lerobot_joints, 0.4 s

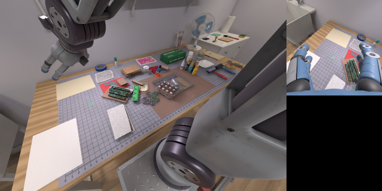R joints -26 -9 132 1 4 80, 757 226 1149, 72 35 -60, 52 -84 13, 126, tips 18 -74 147, 18 74 147, -18 74 147, -18 -74 147. Torso joints 364. Base. Camera 297 150 1336, 59 -35 -73, -51 -86 0
{"j1.pos": -26.1, "j2.pos": -9.1, "j3.pos": 132.0, "j4.pos": 1.0, "j5.pos": 3.7, "j6.pos": 79.9, "grip.pos": 100, "thumb_x.pos": 18.4, "thumb_y.pos": -73.8, "thumb_z.pos": 146.7, "index_x.pos": 18.4, "index_y.pos": 73.6, "index_z.pos": 146.7, "middle_x.pos": -18.4, "middle_y.pos": 73.6, "middle_z.pos": 146.7, "ring_x.pos": -18.4, "ring_y.pos": -73.6, "ring_z.pos": 146.7, "t1.pos": 364.5, "forward.pos": 0.0, "left.pos": 0.0, "turn_left.pos": 0.0}

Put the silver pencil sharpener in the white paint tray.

{"j1.pos": -26.0, "j2.pos": -9.1, "j3.pos": 132.0, "j4.pos": 2.6, "j5.pos": 3.6, "j6.pos": 78.3, "grip.pos": 100, "thumb_x.pos": 18.4, "thumb_y.pos": -73.8, "thumb_z.pos": 146.7, "index_x.pos": 18.4, "index_y.pos": 73.6, "index_z.pos": 146.7, "middle_x.pos": -18.4, "middle_y.pos": 73.6, "middle_z.pos": 146.7, "ring_x.pos": -18.4, "ring_y.pos": -73.6, "ring_z.pos": 146.7, "t1.pos": 364.5, "forward.pos": 1.4, "left.pos": -67.3, "turn_left.pos": -0.1}
